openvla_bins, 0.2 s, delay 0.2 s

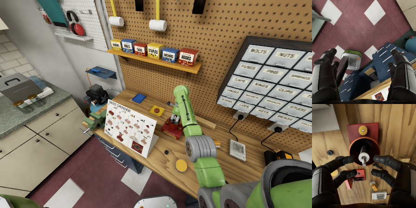R 156 114 783, 3 73 69, 56 -58 59, 38, tips 18 -26 131, 18 28 131, -18 25 131, -18 -25 131. L -678 390 381, 0 71 70, -25 -68 69, 126, tips 18 74 147, 18 -74 147, -18 -74 147, -18 74 147. Base. Head -6 44. Camera 803, 0 -71 -70

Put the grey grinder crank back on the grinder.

128 122 122 128 128 128 72 128 127 128 128 129 128 128 128 128 128 128 128 128 128 128 128 128 128 255 128 128 128 128 128 128 128 128 128 128 128 128 128 128 128 128 128
